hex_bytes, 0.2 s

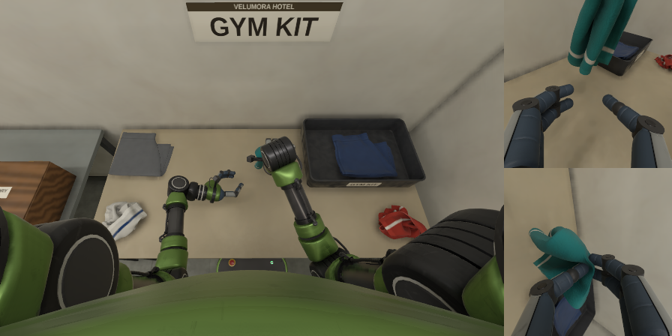R 69 677 413, 0 60 80, 0 -80 60, 0, tips 0 -7 143, 12 9 146, -12 8 146. L -68 831 347, 70 42 57, 63 0 -78, 42, tips 0 30 145, 12 -29 146, -12 -29 147. Base. Head 0 64. Camera 1028, 0 90 44, 100 0 0

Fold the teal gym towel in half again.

800800800800800800FFF8008008008008008008008008008747F79007F2827807AAD800800800800800800800800800800800800800800
